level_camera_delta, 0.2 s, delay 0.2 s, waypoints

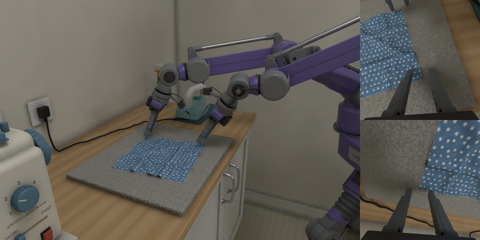R -131 409 930, -37 93 5, -21 -3 -98, 36. L 74 408 857, -45 86 25, 53 3 85, 35. Camera 457, -1 37 93, 100 2 0

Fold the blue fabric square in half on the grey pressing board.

R500509499 L500511498500500500500
